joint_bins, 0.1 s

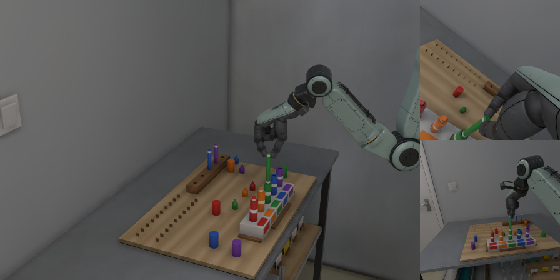R joints -41 5 131 -18 -102 20, 452 263 221, 0 0 -100, 98 20 0, 0, tips 19 45 148, 21 71 149, 8 53 76, -14 52 67. Torso joints 700. Base. Camera -293 1582 899, 54 -74 -39, -81 -59 0

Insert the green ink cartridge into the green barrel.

128 128 128 128 128 128 0 128 128 128 128 128 128 128 128 128 128 128 128 128 128 128 128
